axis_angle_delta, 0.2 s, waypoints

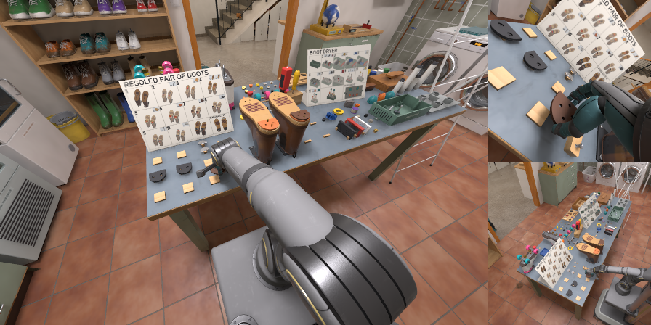R 399 78 70, 2 0 -100, 100 -1 2, 48, tips 13 9 105, 18 69 105, 3 70 105. Base. Head -22 50. Camera 11 130 552, 60 -24 -77, -37 -93 0

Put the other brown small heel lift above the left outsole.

position: 0.3 -3.9 5.5; rotation: -0.92 0.35 -0.14 0.1; gripper: 3.3; thumb: 0.2 2.8 -0.6; index: 0.0 -1.9 -0.3; middle: 0.0 -1.2 -0.2
base: 0.0 0.0 0.0
head: 0.0 -0.1
